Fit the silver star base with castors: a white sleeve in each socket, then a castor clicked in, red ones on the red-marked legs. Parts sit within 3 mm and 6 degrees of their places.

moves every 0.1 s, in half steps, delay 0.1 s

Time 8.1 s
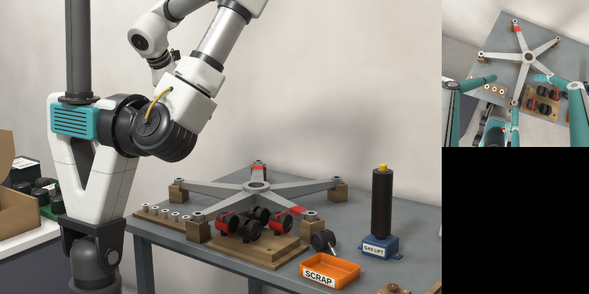C516 R477598670533586538565509424088t500449700i544525700m456525699e520498593

R487532519517518459500e389492599
R486532521517518459500e373496596
R487530519517518463500e375506590
R491520513514512473500e415510563
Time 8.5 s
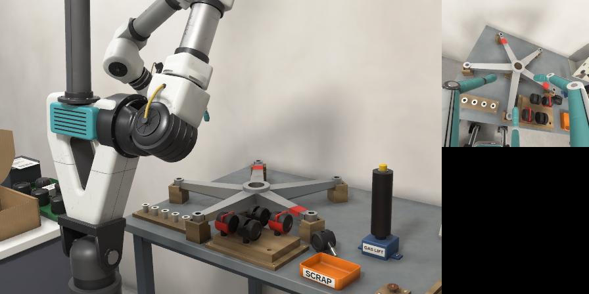C516 R477603673557571541557502418088t500449700i544525700m456525699e500496609

R494510506
hold
hold
hold
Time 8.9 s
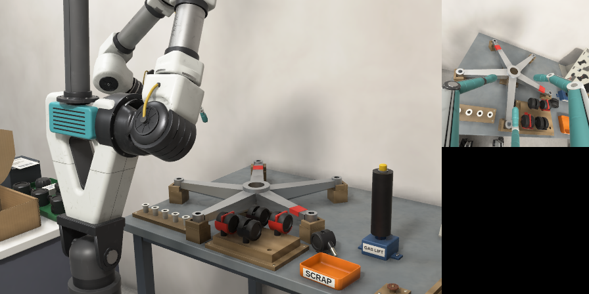C516 R477605675564564542554501416088t500449700i544525700m456525699e489497617

hold
R483520511493500509500t500506500i495497500m505497500
R466544525487500517500t500511500i490495500m510494500
R451570540480500528500t500512500i490494500m510494500
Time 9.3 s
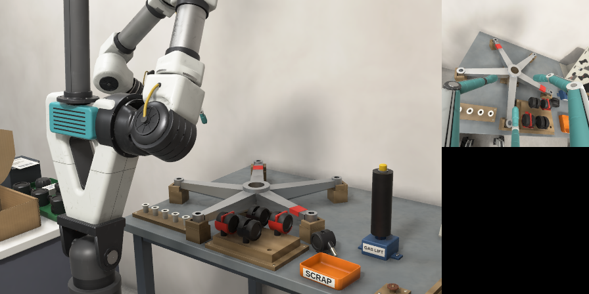C516 R476606675563566541554501416082t500453700i541524700m459524699e490497618

R442584549477500534500t500512500i490494500m510494500
R436590551475500538500t500512500i489494500m510494500
R434594551475500538500t500512500i489494500m510494500
R434594551477500538500t500511500i489494500m510494500
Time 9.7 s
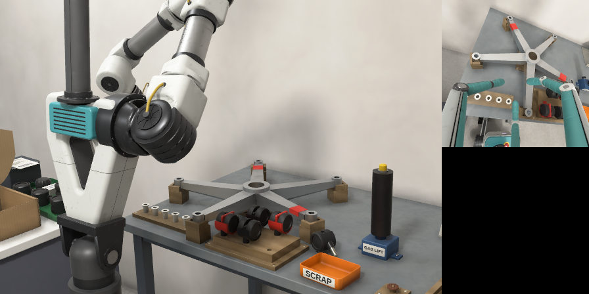C516 R465622683548582530554499416050t500469700i527516700m472516700e495508629

R434596551477498540500t500506498i493496498m507496498e533600564
R436596551477498540500t500519494i477487492m523487492
R436596551477498540500t500501500i499499500m502499500
R438598551475500540500t500509498i488493496m512493497
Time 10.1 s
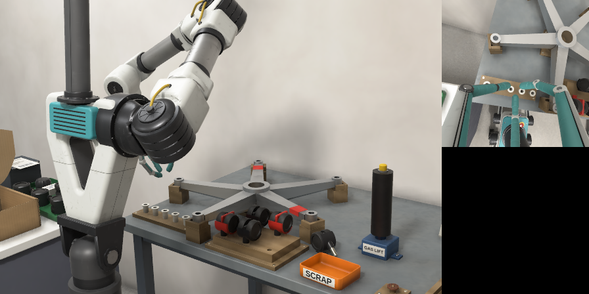C516 R453640691528594517554499416011t500487696i509506695m490505695e500525641

R438596551477500538500t500491503i511506504m490506504
R443590547479500536500
R453578538482498529500
R470550522489500519500t500498501
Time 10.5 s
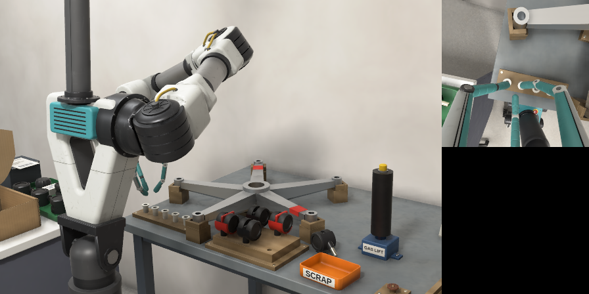C516 R442656698507600502554498416027t500479699i517510699m483510699e504547650

R485524509497500510500
hold
hold
hold
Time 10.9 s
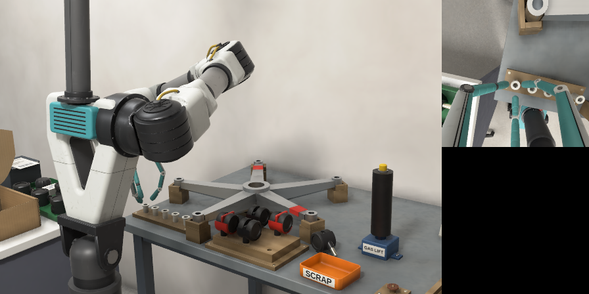C516 R438661700500600499554499416030t500478700i519511699m482511699e505556652

R498498500500500500500
hold
R498506500
R498520500
R500532500
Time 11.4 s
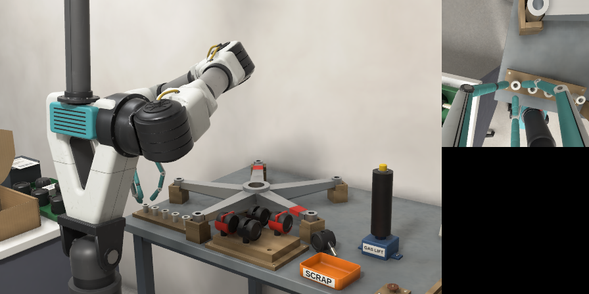C516 R438662700500600499554499416030t500478700i519511699m482511699e505556652

R500536500
R498530498
R498518498
hold
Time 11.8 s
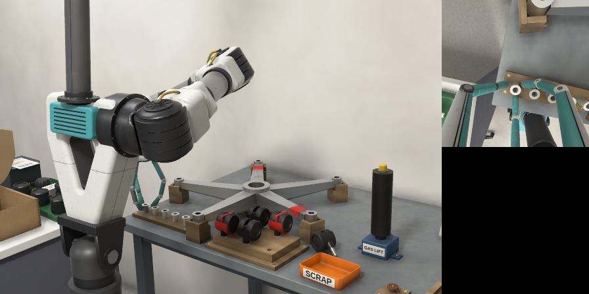C516 R439668700500600499554499416030t500478700i519511699m482511699e505559653

hold
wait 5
R500500498
hold
hold
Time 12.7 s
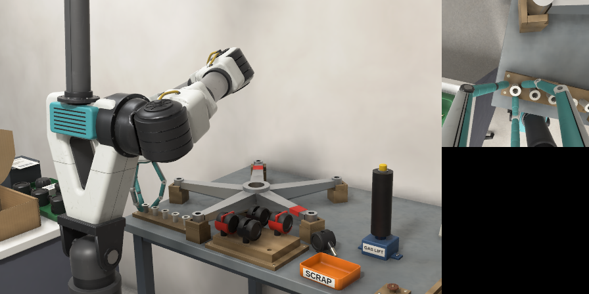C516 R439668700500600499554499416030t500478700i519511699m482511699e505560653

R498498500
hold
Rt500503500i498499500m501499500
Rt500505500i496498500m503498500
Rt500505500
Rt500505500i496498500m503498500
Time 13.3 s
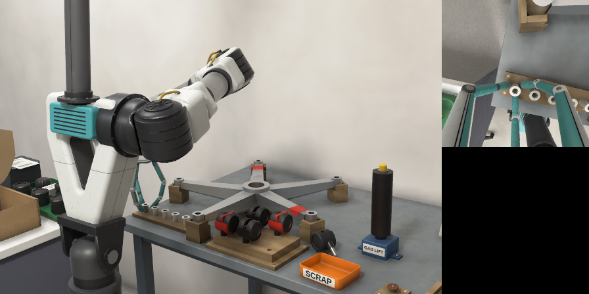C516 R439668701500600499554499416024t500482700i516509699m483509699e505560653

Rt500505500i496498500m503498500
Rt500505500i496498500m503498500
Rt500505500i496498500m503498500
Rt500501500i496498500m503498500
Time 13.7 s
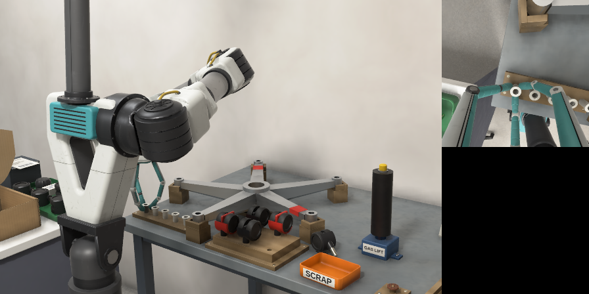C516 R439668701500600499554499416015t500488700i512507699m487507699e505560653

Rt500502499i499499500m501500500
Rt500506498i494496498m506497498
Rt500510496i490493495m511494496
Rt500512496i486492494m513492495
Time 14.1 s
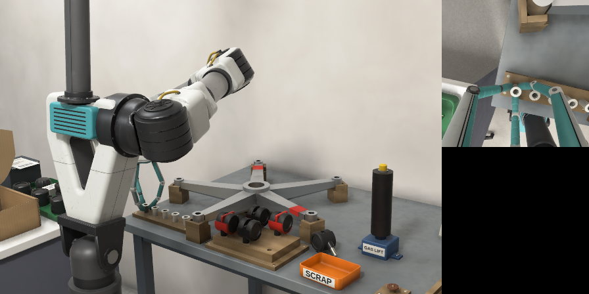C516 R439668701500600499554499416012t500489699i511507700m488507699e505560653

R498496498
R498488498
R498478498i488492495
R498466498
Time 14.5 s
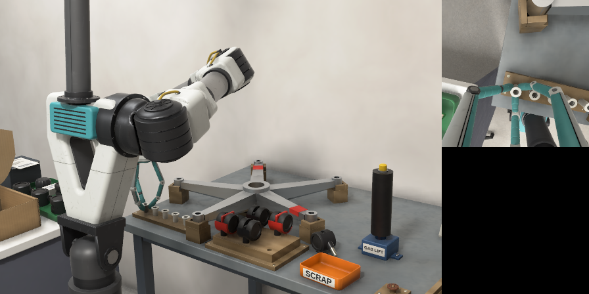C516 R439668701500600499554499416011t500490699i510507699m488506699e505560653

R502460500
R515450515506504502500
R531444534512510505500
R555442558519514509500e548470470
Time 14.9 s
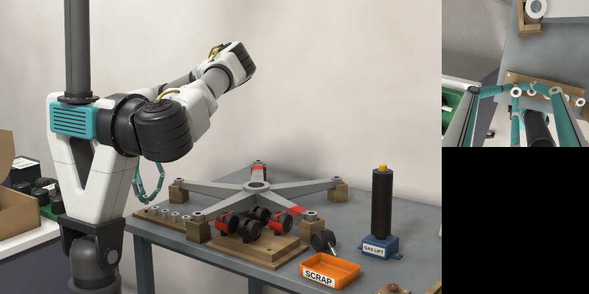C516 R440661702500600501554501416011t500490699i510507699m488506699e506556652

R572448575523516512500
R583456588525518512500
R587464589525518514500
R581476584523516512500
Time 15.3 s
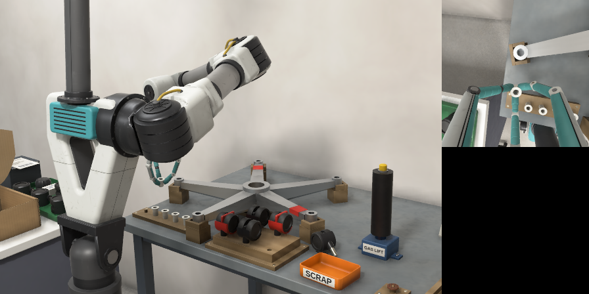C516 R452652716494599515544516412011t500490699i510507699m488506699e515552646

R570486573521514510500
R544494547t500509497m513493495
R520498523
hold
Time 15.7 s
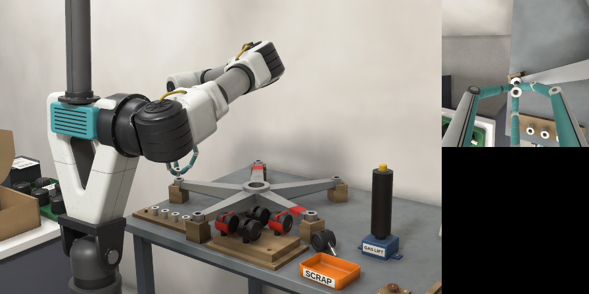C516 R463650728489596525537527411011t500490699i510506699m488507699e523555642

R498498500502500500500
hold
hold
hold
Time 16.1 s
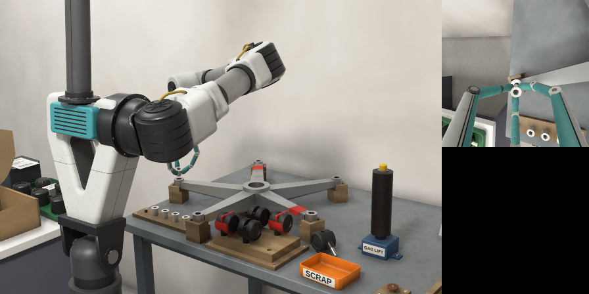C516 R463650728489596526537528411011t500490699i510506699m488507699e523555642

R496508504494500498500
R498516506490500499500
R498520506
R498514502494500500500
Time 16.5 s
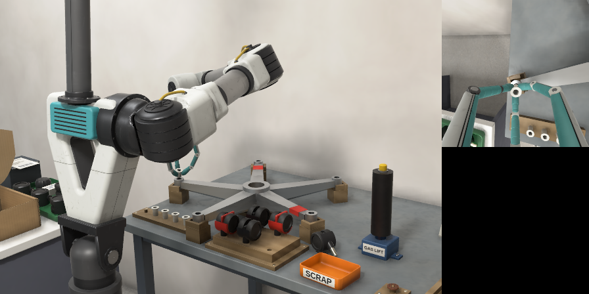C516 R463652729490597523537525410011t500490699i510506699m488507699e522556643

R498510496
R498506496498500498500
R498502502485500493500
R497500508471500488500
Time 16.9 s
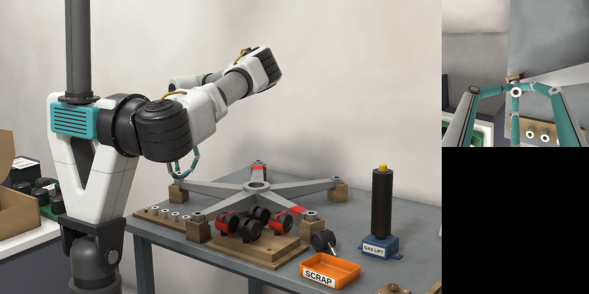C516 R463654729490597520537523410011t500490699i510506699m489506699e521558644

R491502515461500483500
R489504515459500483500
R491504511471500488500
R494500504483500493500t500506498i492495497m509495496
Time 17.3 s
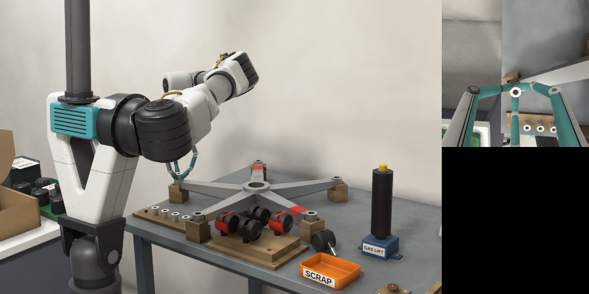C516 R463654730498600499538499407011t500490699i510506699m488506699e508562652

R498498500496500496500
hold
Rt500507498
hold
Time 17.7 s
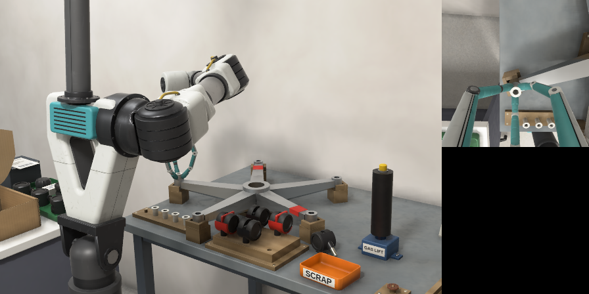C516 R463655730500600494538495408011t500489699i510506699m488506699e502564655

hold
Rt500503499i496497498m505497498
Rt500499500i500499500m501500500
Ri501500500m499500500
Rt500498500i501501500m498501500
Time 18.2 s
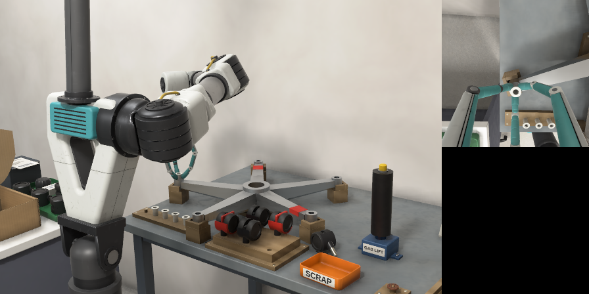C516 R463654730500600495538495408013t500488699i511506699m488507699e502564655

Rt500498500i502501500m498501500
Rt500497500i502502500m498501500
Rt500491500i506504500m494504500
Rt500490500i506503500m496503500
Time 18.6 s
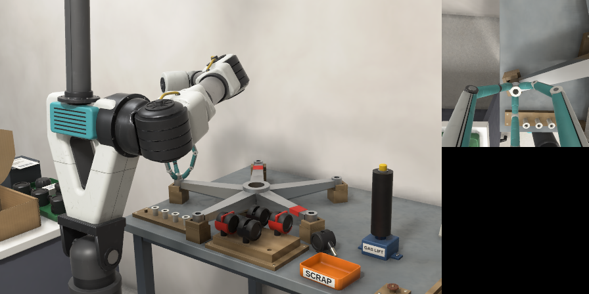C516 R463655730500600495538495408019t500485699i513508700m485508699e502564655

Rt500494500
Rt500499500
R496494498
R498484498m500500501
R493476489
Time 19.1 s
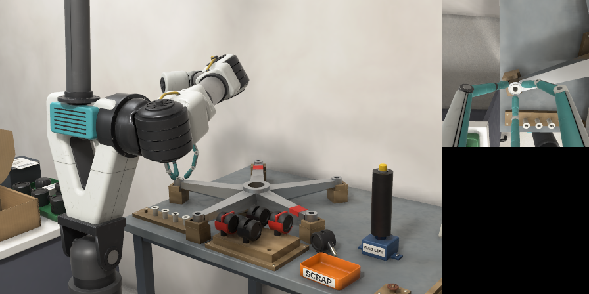C516 R463654730500600495538495408031t500478699i519511700m481511699e502564655

R486474471
R474484446502498500500
R462498423
R456514405504500500500e544464472
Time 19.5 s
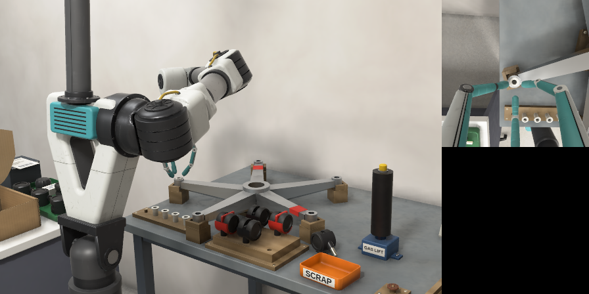C516 R461651726500600495538495408031t500478699i519511700m481511700e504560653

R454524399
R454532397502500502500
R454536397502498502500
R456536405
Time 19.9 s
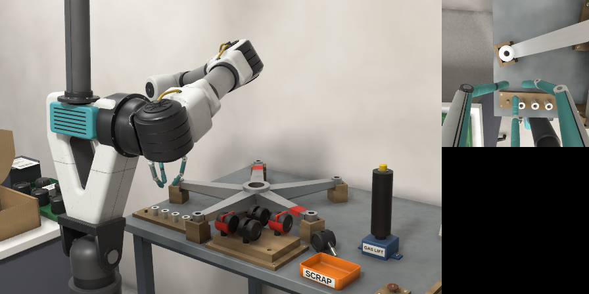C516 R454655710500600498538498408031t500478699i519511700m481511700e511554649

R461532417502500500500
R471524440
R483514467
hold
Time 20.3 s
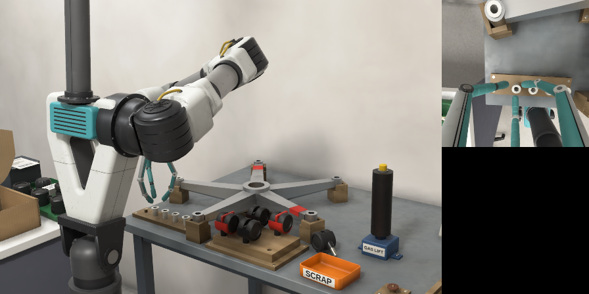C516 R447661695500600500539500408031t500478699i519511700m481511700e513553647

hold
hold
hold
R498512500
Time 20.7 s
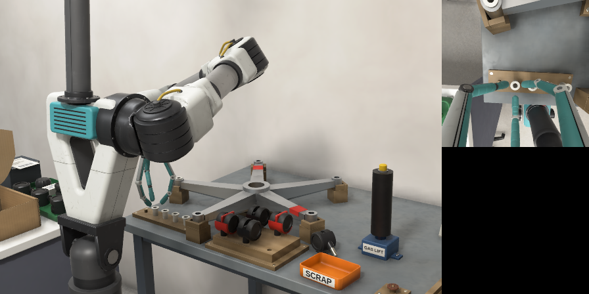C516 R447661694500600499538499408031t500478699i519511700m481511700e513553647

R498526500
R498536500
R498536500
R498526498
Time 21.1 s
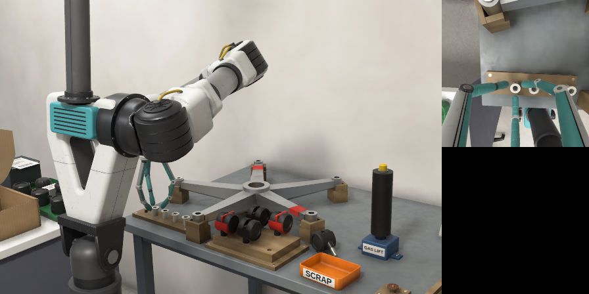C516 R447666694500600499538499408031t500478699i519511700m481511700e513555648

hold
hold
hold
Rt500502501i497499500m503498500
Rt500504501i496497500m505497500
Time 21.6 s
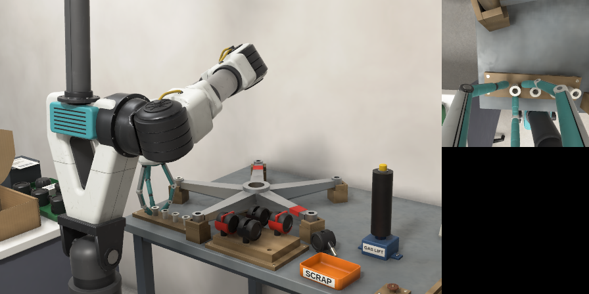C516 R447668694500600499538499408030t500478699i519511700m481511700e513557649

Rt500505500i496497500m505497500
Rt500506500i496497500m505497500
Rt500506500i495498500m505497500
Rt500505500i495498500m505497500
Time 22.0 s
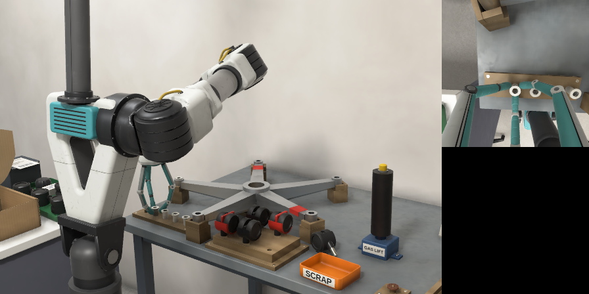C516 R447668694500600499538499408017t500485700i513507700m488507700e513557649

Rt500506500i495498500m505497500
Rt500504498i496497498m505497498
Rt500507497i491494496m510494495
Rt500511495i486491493m515491492
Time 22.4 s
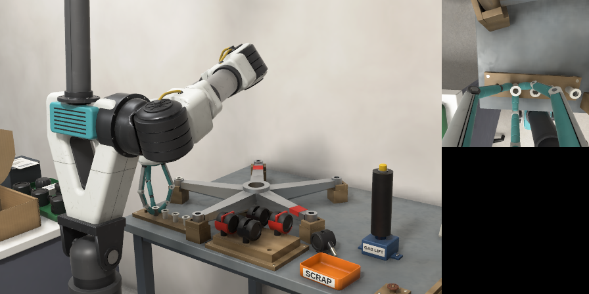C516 R447668694500600499538499408012t500488700i511507700m489506701e513557649

Rm515492493
R498488500m514492494
R498478500
R498466500
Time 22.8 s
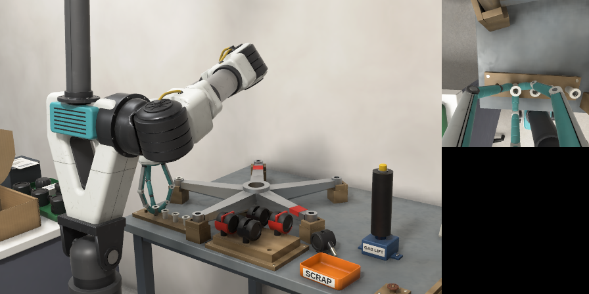C516 R447668694500600499538499408010t500488699i511506699m491506699e513557648

R500460496502500500500
R511456483504502502500
R525454466508504501500e541454463
R546454442512506503500e564444441
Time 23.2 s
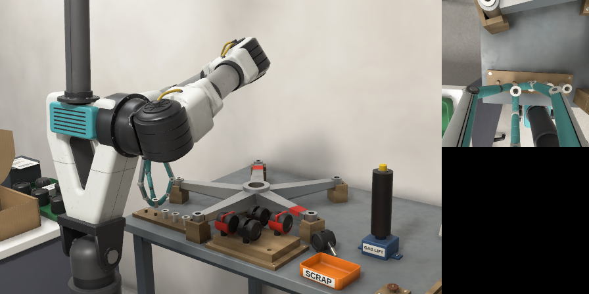C516 R448661692500600501538501408010t500488699i511506699m491506699e515553647

R560458423514510503500
R569464410516510505500
R573470406516510505500
R573476406516510505500
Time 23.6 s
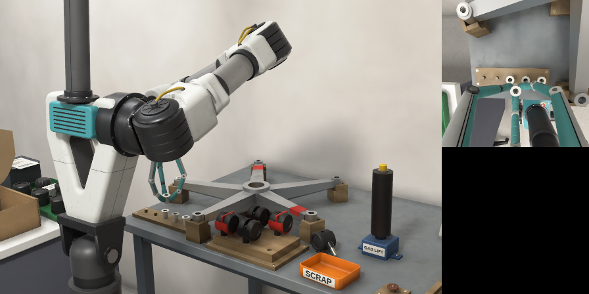C516 R458654680498599510533511406010t500488699i511506699m491506699e527543635

R573478406514510505500e581468387
R573480404514512505500e579472377
R573484406514512505500e580482367
R564488417514510505500e570496374
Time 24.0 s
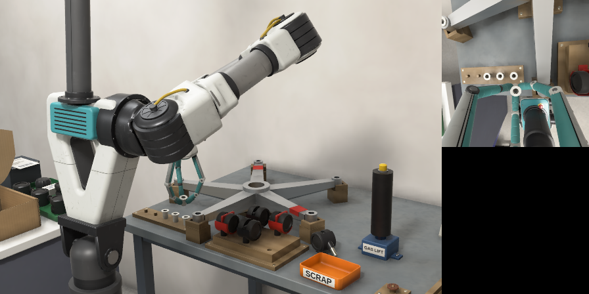C516 R472651665495598521526521406010t500488699i511506699m491505699e541537616

R551494430510508505500e557506389
R531498455506504504500
hold
hold
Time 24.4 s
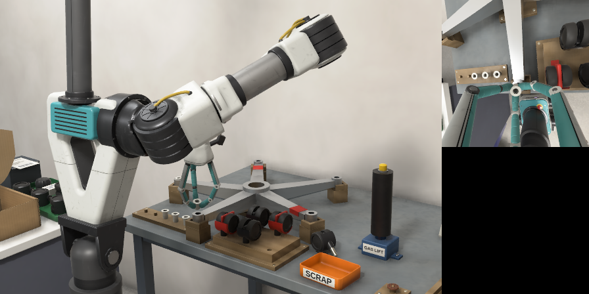C516 R480650654493596528522529407010t500488699i511506699m491506699e551536597

hold
R498498500
R498498500500500498500
hold
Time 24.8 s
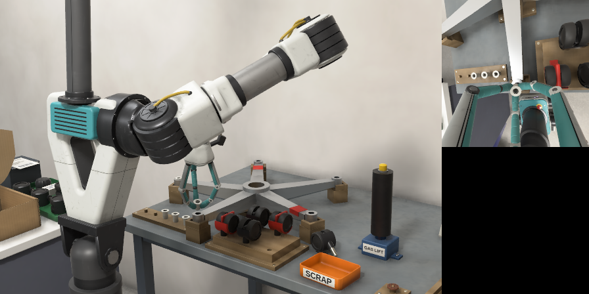C516 R480650654493596527522528407010t500488699i511506699m491505699e552536596

hold
hold
R498508500496500500500
R498516500492500501500
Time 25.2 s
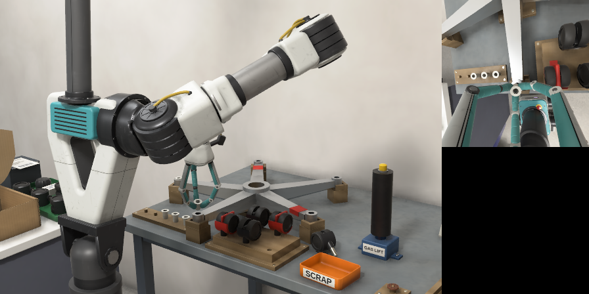C516 R480650654494596527522528407010t500488699i511506699m491505699e552536596

R498520502
R498516500
R498510498
R498506496496500498500
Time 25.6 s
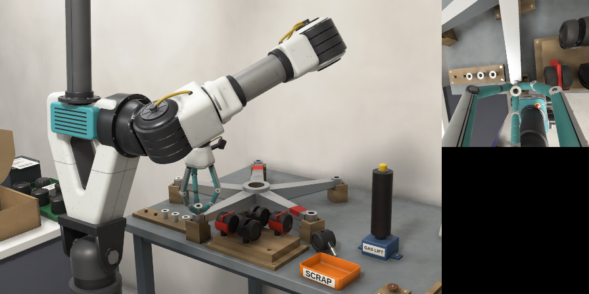C516 R481653654493597524522525406010t500488699i511506699m491505699e552538598

R496502502484500495500
R495500508469500492500
R493500515459500491500
R493502517457500489500
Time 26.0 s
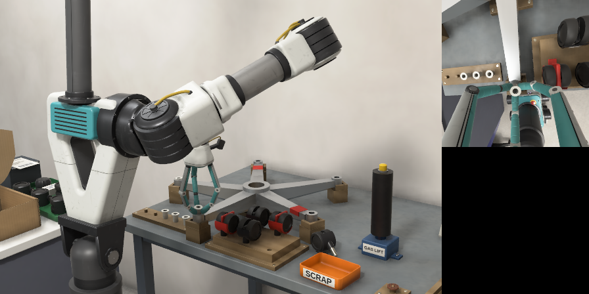C516 R481654654496599513522514404010t500488699i511506699m490505699e550538603

R493502513467500493500
R495502508
hold
hold
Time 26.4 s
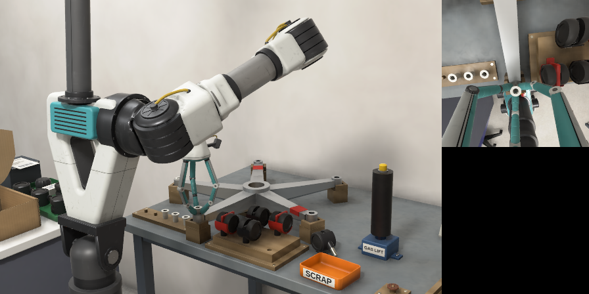C516 R480655655500600495523495403010t500488699i511506699m491506699e544540613

hold
Rt500505499i493496498m507496498
Rt500499500i500500501m501500500
Ri501500500m499500500
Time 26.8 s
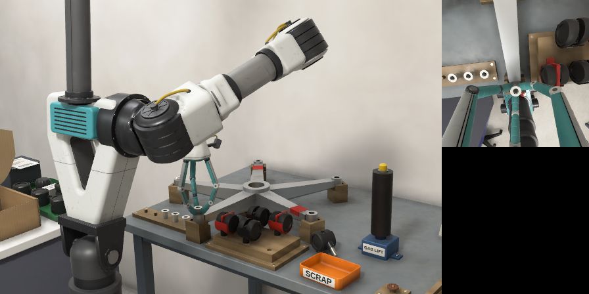C516 R480655655500600496523496403011t500488699i511507699m490506700e544540614

Rt500498500i501500500m499501500
Rt500498500i502501500m498501500
Rt500497500i503501500m498501500
Rt500492500i507504499m492505499
